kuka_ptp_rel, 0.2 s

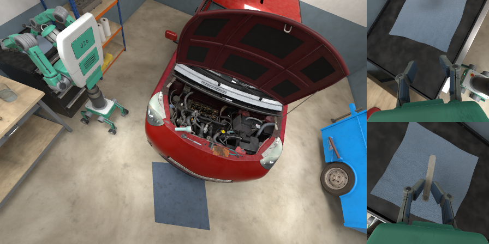R joints 156 -12 7 97 28 -26 150, 608 -131 309, 51 21 -84, 38 -93 0, 15. L joints 167 -10 6 110 59 -40 96, 516 93 349, 39 -49 -78, -79 -62 0, 50. Torso joints 241. Base. Camera -1121 897 1633, -2 -49 -87, -93 -31 19

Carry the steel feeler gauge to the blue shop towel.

R: PTP_REL {A1 -0.34, A2 0.22, A3 -0.12, A4 -0.24, A5 -0.06, A6 -0.05, A7 -0.14}
R: GRIP(0.0)
L: PTP_REL {A1 -0.30, A2 -0.26, A3 0.02, A4 -0.40, A5 -0.04, A6 -0.08, A7 0.27}
SET_base({forward -0.2, left 0.5, turn_left 0.00})
